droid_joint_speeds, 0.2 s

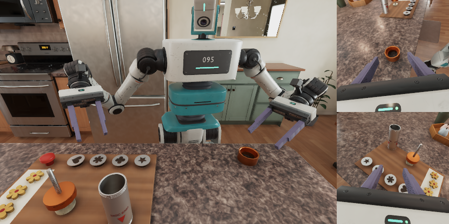R joints -21 33 69 133 -94 97 -26, 331 -440 123, 73 26 -63, 35 -93 2, 65. L joints 5 46 1 129 -89 78 -37, 380 143 77, 23 -78 -59, -96 -28 0, 94. Torso joints 385. Base. Camera 783 -273 411, -88 15 -45, 17 99 0

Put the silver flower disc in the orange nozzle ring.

[-0.15, -0.19, -0.17, -0.19, -0.15, -0.01, -0.44, 0.49, -0.01, -0.01, -0.09, -0.05, -0.09, -0.01, -0.01, 0.26, 0.000, 0.000, 0.000, 0.00]
